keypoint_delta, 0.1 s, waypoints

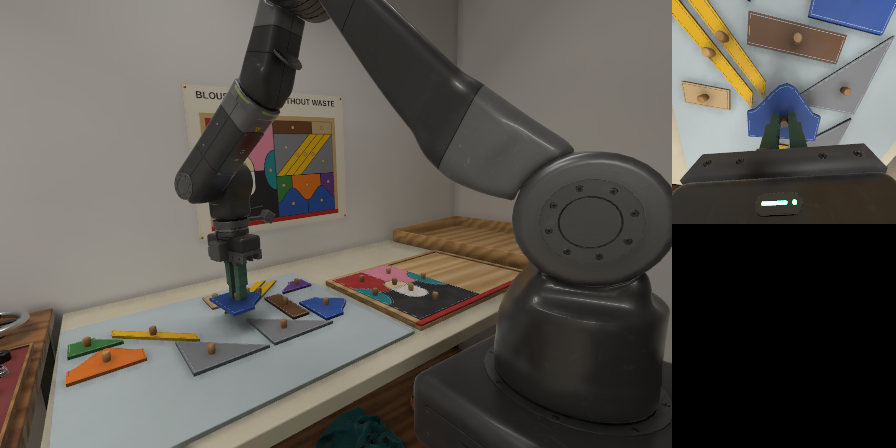R -210 256 665, 0 100 0, 80 0 -60, 12. Base. Camera 1128, -1 18 98, 100 4 0

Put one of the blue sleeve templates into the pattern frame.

R557497515509500491493500510 B500500501
